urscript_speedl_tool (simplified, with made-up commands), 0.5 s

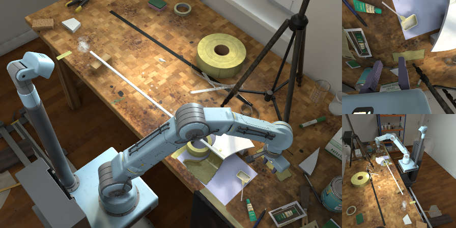R 401 1277 680, 0 100 0, -56 0 83, 38. Base. Camera 2299, 2 82 58, 100 -3 0

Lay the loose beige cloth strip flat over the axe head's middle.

speedl(in_tool([-0.169, -0.029, 0.126, 0.00, 0.00, 0.12]), a=5)
rq_move(164)
set_base([0.000, 0.000, 0.000])
